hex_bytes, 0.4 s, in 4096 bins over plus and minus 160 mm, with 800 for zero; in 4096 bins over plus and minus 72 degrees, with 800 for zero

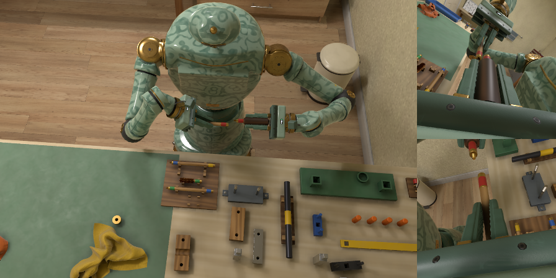R 6 1050 611, 80 59 -4, -5 -1 -100, 11. L 142 1037 611, -100 0 5, 5 -35 93, 25. Base. Camera 1295, 0 89 46, 100 0 0

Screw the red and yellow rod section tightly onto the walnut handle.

8DB7E07D98037FB803FEE800800800800800800FFF800800800
